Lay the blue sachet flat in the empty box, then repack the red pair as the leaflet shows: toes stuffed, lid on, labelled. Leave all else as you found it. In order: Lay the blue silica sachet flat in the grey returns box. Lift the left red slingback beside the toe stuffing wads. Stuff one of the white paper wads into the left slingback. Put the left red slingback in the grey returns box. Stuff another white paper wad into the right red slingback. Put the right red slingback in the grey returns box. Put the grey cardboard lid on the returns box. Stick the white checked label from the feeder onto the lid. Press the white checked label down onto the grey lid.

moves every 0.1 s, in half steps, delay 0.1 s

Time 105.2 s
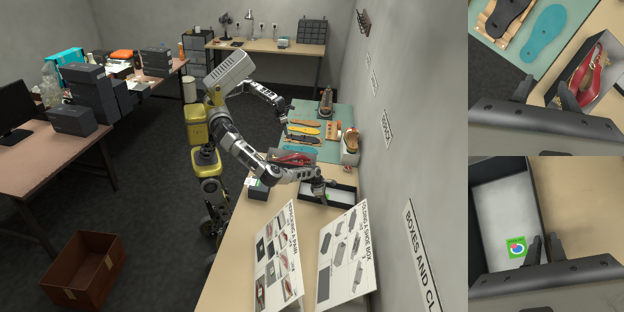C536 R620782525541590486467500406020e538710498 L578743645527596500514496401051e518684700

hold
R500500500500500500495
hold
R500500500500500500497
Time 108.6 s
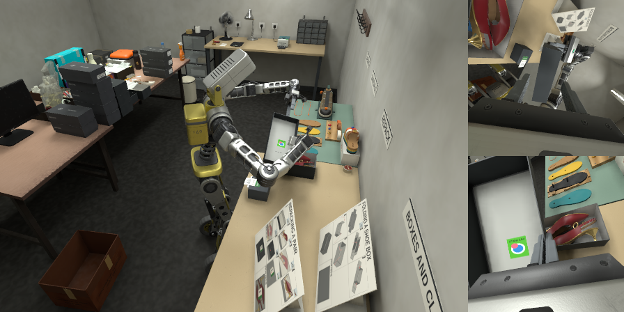C536 R581724582494560580596526487003e533700488 L579699628477542412518413454063e523690693

hold
hold
hold
L496508482502500500500
L492516462502502498500
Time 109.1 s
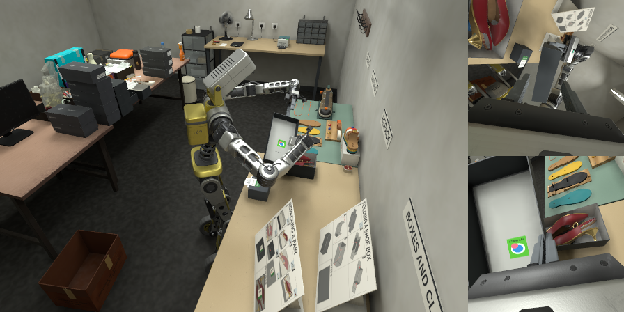C536 R581724582494560580596526487003e533701488 L579699627477542412518413454063e523691692

L490520452
L490522456
L490518464e500506498
L492514472
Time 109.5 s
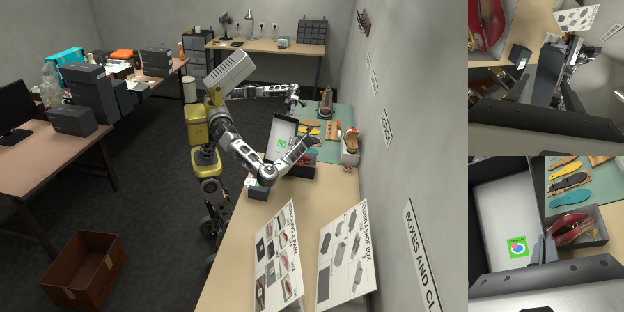C536 R581724582494560580596526487003e533701488 L577703617476543413517413453063e523693691

L496508484
hold
hold
L500498500500500500493
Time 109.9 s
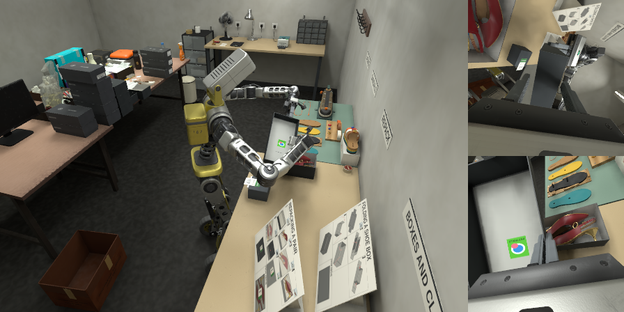C536 R581724582494560580596526487003e533700488 L576705615476543413517413453063e524694691

hold
L500500500500500500493
hold
L500500500500500500493
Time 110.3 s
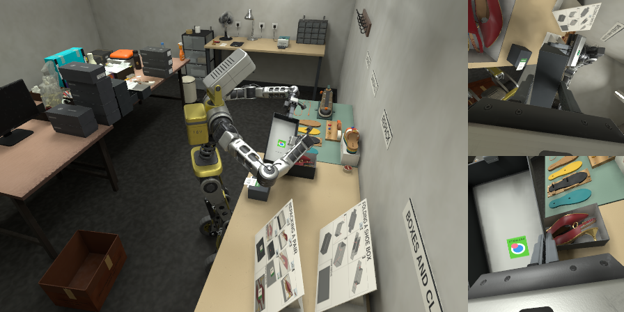C536 R581724582494560580596526487003e533700488 L576705614476543413517413453049e524694691

hold
L500500500500500500493
hold
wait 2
R500498498500500500520
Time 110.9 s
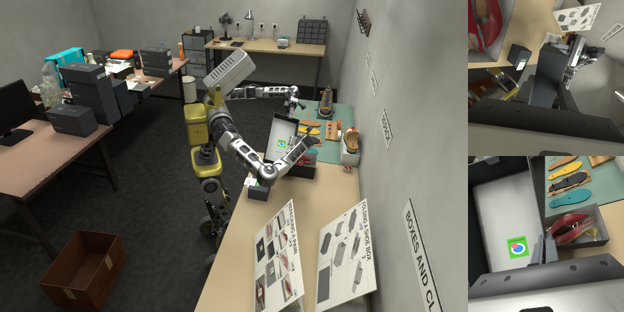C536 R581724582494560580596526487003e533700488 L576705614476543413517413453044e524694691

R500496496500500500527
R500492490
R500486482
R502474464
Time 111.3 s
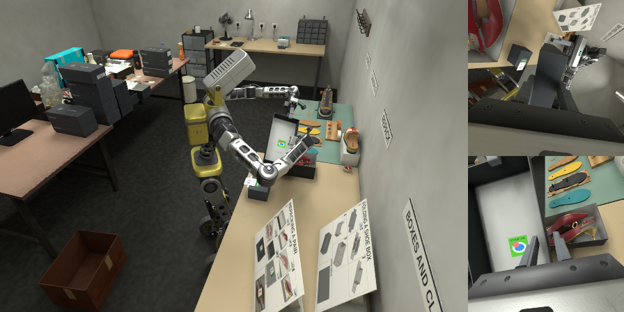C536 R581723581495560580596526487030e532700488 L576705614476543413517413453044e524694691

R504462450498498498500
R506454446492498492500 L506502504498500492500
R506452454486498486500 L514504508496500480500
R508458474480496480500 L530504516492502462500
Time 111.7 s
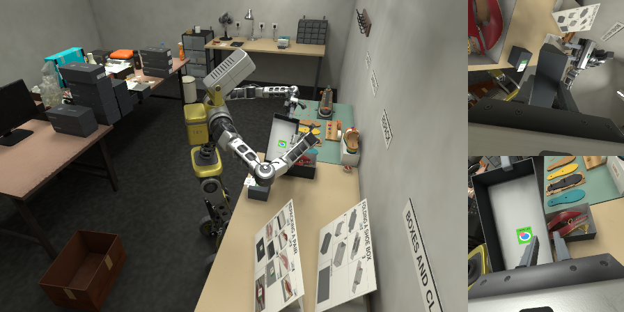C536 R582714571496563578597522487030e529696484 L577705615478543413513412453044e523694691

R510468494478494478500 L544502520488504446500
R510480508478494480500 L552496522488504440500
R508488510480496484500 L552490522492504438500
R508494510484496486500 L548484522496504436500
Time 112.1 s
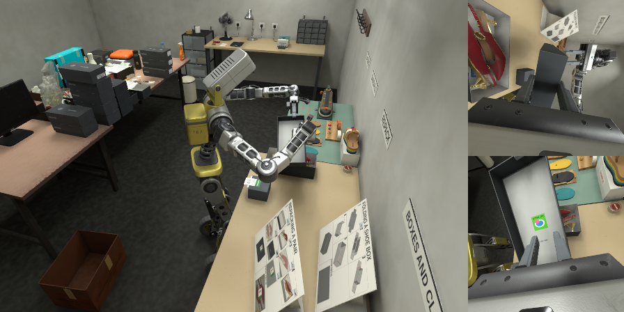C536 R584708569504575567599505489030e532691485 L586705619493542410476411460044e523696691

R508498510486496488500 L546480520498502436500
R510500510488496488500 L544478520500502438500
R510500510488496490500 L540476518502504438500
R508502508488496492500 L536476518504504438500
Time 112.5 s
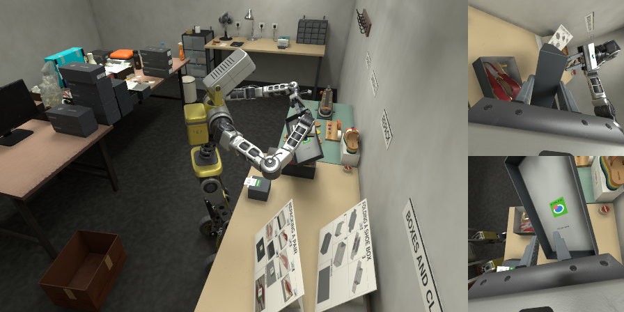C536 R586708571509580559599495491030e536690488 L596701624511541409437432462044e522696692

R510502508488498492500 L532476516508502438500
R510504508490498492500 L530474516510500438500
R510506508490496492500 L526474514512502438500
R508506508490496492500 L524476514514502438500
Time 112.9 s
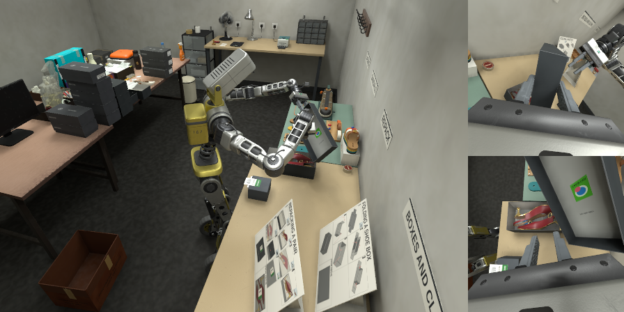C536 R588708573513584552599488494030e539689492 L603695627529537412413471460044e521696693

R508506508490498494500 L524476514516500438500
R510508508492498494500 L520476512520498440500
R510508508492496494500 L516476512522498442500
R510508506492496494500 L516476512524498444500
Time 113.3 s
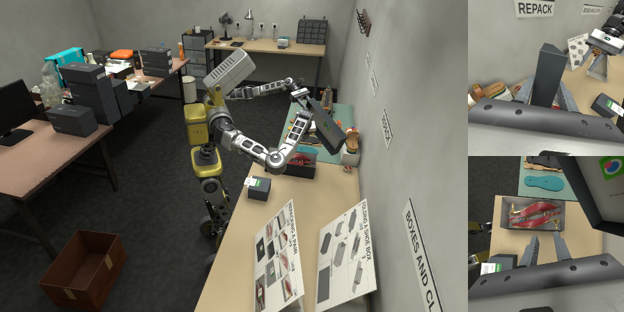C536 R590710575516587546599483498030e542689495 L608690630545532417411518459044e519698695

R510510506490498494500 L514476512526498444500
R510510506490498494500 L512478510530496444500
R510510506492498494500 L510480510532496446500
R510512506492496494500 L508482510532494448500
